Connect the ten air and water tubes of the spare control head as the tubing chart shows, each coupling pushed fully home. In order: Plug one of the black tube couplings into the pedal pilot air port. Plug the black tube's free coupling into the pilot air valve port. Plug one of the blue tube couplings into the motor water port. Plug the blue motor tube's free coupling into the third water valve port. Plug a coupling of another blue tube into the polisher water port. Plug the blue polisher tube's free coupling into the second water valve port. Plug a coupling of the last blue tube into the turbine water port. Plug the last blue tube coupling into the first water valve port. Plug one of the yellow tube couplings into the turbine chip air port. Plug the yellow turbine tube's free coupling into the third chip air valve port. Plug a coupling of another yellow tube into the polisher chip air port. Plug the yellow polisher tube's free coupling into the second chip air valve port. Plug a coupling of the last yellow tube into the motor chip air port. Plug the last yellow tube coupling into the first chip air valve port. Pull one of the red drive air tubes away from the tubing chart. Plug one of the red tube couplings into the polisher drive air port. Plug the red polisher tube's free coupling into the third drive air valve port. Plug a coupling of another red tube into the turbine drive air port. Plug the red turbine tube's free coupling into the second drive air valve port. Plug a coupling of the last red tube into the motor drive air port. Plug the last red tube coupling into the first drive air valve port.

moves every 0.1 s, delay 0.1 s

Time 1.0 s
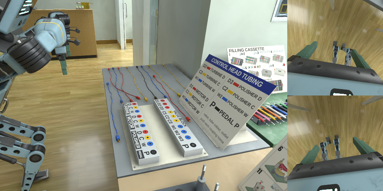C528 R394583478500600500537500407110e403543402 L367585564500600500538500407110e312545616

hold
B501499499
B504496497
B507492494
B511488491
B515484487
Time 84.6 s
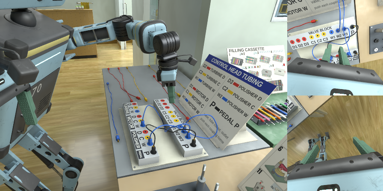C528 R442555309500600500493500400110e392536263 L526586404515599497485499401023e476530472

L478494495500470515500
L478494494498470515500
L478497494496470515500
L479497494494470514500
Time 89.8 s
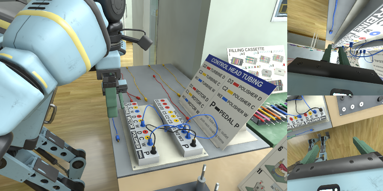C528 R479555346500600500523500403110e445537287 L472609419525559423595500531023e457511506

L493524482499504500500
L496513490
L498505497
hold
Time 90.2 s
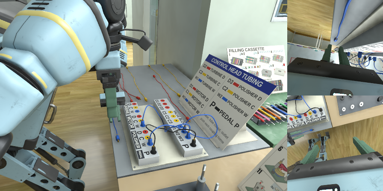C528 R479555346500600500523500403110e445537287 L469618412521558421597500526023e463524500

hold
L504505489
L507510478e506509475
L508516470
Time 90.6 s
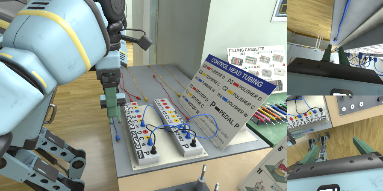C528 R479555346500600500523500403110e445537287 L470619409521558421597500526023e464525499

L508519470500499499500
L505517479e505523484
L503513491e503519498
L502509499
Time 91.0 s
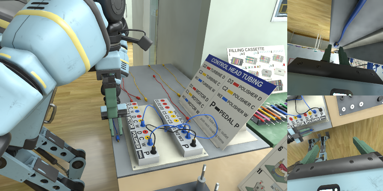C528 R479555346500600500523500403110e445536286 L473626399522557421596500527023e466532488

L500508500
hold
L500504499
hold
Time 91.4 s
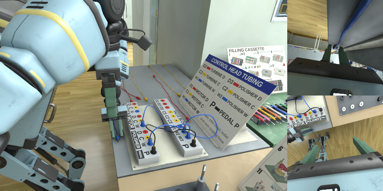C528 R479555346500600500523500403110e445536286 L473628399523558422596498527023e467535487

L499503499
L499503499498501502477
hold
hold
